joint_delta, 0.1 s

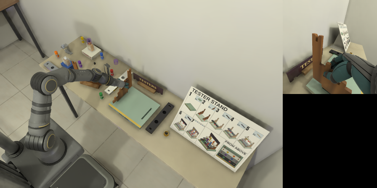R joints -29 37 -23 99 -61 31 158, 612 -11 117, 58 7 -81, 14 -99 2, 3, tips 15 33 103, 18 49 103, 4 48 102. Torso joints 583. Base. Camera 63 -589 1171, 44 36 -83, 64 -77 0

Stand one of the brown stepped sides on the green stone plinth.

R496510495502494493514497t501516493i499491496m500493496 B500500500
